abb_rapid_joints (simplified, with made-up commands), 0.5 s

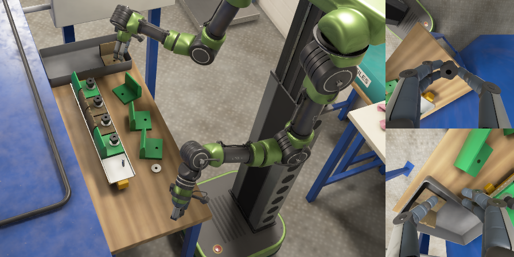R joints 47 8 90 -31 -92 -94, 361 -575 967, 15 6 -99, 69 71 15, 45, tips 0 -32 145, 12 31 147, -12 31 147. L joints -9 -6 113 -30 -80 -131, 465 215 1018, -1 0 -100, 75 66 0, 25, tips 0 21 144, 12 -21 146, -12 -21 146. Torso joints 816. Base. Camera 900 852 2438, -35 -51 -79, -89 44 11
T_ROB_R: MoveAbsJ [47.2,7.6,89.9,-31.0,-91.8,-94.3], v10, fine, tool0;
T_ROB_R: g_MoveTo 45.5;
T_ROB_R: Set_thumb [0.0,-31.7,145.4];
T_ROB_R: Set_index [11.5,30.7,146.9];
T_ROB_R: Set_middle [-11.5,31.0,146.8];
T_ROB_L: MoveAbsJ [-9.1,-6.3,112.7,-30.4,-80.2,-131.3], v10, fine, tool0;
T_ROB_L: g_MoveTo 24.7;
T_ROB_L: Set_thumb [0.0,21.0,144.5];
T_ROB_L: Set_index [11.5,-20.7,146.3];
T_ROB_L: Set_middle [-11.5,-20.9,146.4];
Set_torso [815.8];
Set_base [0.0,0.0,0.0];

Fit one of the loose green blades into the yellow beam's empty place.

T_ROB_R: MoveAbsJ [37.9,-2.2,100.6,-28.6,-110.2,-60.4], v200, fine, tool0;
T_ROB_R: g_MoveTo 45.4;
T_ROB_R: Set_thumb [0.0,-31.4,145.7];
T_ROB_R: Set_index [11.5,31.6,146.8];
T_ROB_R: Set_middle [-11.5,31.1,146.7];
T_ROB_L: g_MoveTo 10.2;
T_ROB_L: Set_thumb [0.0,-1.1,135.4];
T_ROB_L: Set_index [11.5,-2.6,139.7];
T_ROB_L: Set_middle [-11.5,-0.9,138.4];
Set_base [0.0,0.1,0.0];
